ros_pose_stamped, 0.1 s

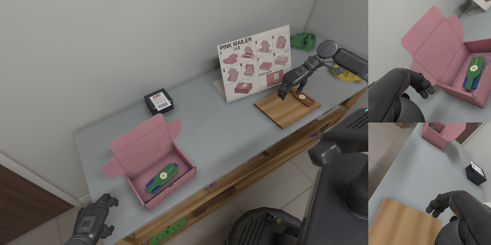R 278 -523 874, 1 0 -100, 63 77 1, 66, tips 15 6 124, 24 88 125, 6 87 125, -10 40 66, -21 39 60. L 584 307 942, 15 -21 -97, -55 79 -26, 50, tips 15 -15 124, 23 -79 125, 7 -79 125, -10 -40 66, -21 -39 59. Base. Camera 283 287 1561, 39 -49 -78, -84 -54 -8
right_pose: {position: {x: 0.2784, y: -0.5231, z: 0.8736}, orientation: {x: 0.337, y: 0.941, z: 0.003, w: 0.003}}
right_gripper: {position: 0.0664}
right_thumb: {thumb_x: 0.0150, thumb_y: 0.0061, thumb_z: 0.1244}
right_index: {index_x: 0.0237, index_y: 0.0877, index_z: 0.1254}
right_middle: {middle_x: 0.0064, middle_y: 0.0873, middle_z: 0.1250}
right_ring: {ring_x: -0.0096, ring_y: 0.0401, ring_z: 0.0660}
right_little: {little_x: -0.0209, little_y: 0.0393, little_z: 0.0595}
left_pose: {position: {x: 0.5837, y: 0.3066, z: 0.9421}, orientation: {x: -0.297, y: 0.946, z: -0.124, w: 0.041}}
left_gripper: {position: 0.0496}
left_thumb: {thumb_x: 0.0149, thumb_y: -0.0145, thumb_z: 0.1244}
left_index: {index_x: 0.0234, index_y: -0.0791, index_z: 0.1254}
left_middle: {middle_x: 0.0066, middle_y: -0.0790, middle_z: 0.1252}
left_ring: {ring_x: -0.0099, ring_y: -0.0401, ring_z: 0.0660}
left_little: {little_x: -0.0213, little_y: -0.0388, little_z: 0.0593}
base: {forward: 0.0000, left: 0.0000, turn_left: 0.000}

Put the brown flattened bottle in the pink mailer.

right_pose: {position: {x: 0.2510, y: -0.5774, z: 0.8707}, orientation: {x: 0.287, y: 0.958, z: 0.002, w: -0.001}}
right_gripper: {position: 0.0668}
right_thumb: {thumb_x: 0.0151, thumb_y: 0.0060, thumb_z: 0.1243}
right_index: {index_x: 0.0236, index_y: 0.0876, index_z: 0.1254}
right_middle: {middle_x: 0.0063, middle_y: 0.0875, middle_z: 0.1250}
right_little: {little_x: -0.0216, little_y: 0.0393, little_z: 0.0590}
left_pose: {position: {x: 0.5837, y: 0.3066, z: 0.9418}, orientation: {x: -0.297, y: 0.946, z: -0.124, w: 0.041}}
left_gripper: {position: 0.0492}
left_thumb: {thumb_x: 0.0149, thumb_y: -0.0146, thumb_z: 0.1244}
left_index: {index_x: 0.0235, index_y: -0.0784, index_z: 0.1255}
left_middle: {middle_x: 0.0065, middle_y: -0.0788, middle_z: 0.1252}
left_ring: {ring_x: -0.0100, ring_y: -0.0400, ring_z: 0.0660}
left_little: {little_x: -0.0207, little_y: -0.0390, little_z: 0.0590}
base: {forward: -0.0001, left: -0.0001, turn_left: 0.000}
